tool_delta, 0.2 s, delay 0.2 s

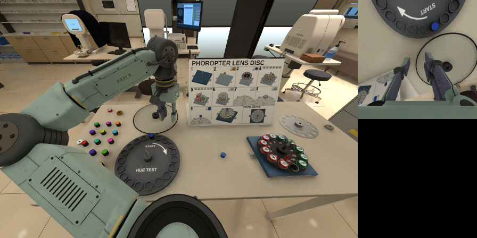R -45 340 374, 1 100 0, -91 1 42, 35. Base. Camera 433, 0 69 72, 100 0 0

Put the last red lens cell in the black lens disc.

R502600503499500524500 B500500500
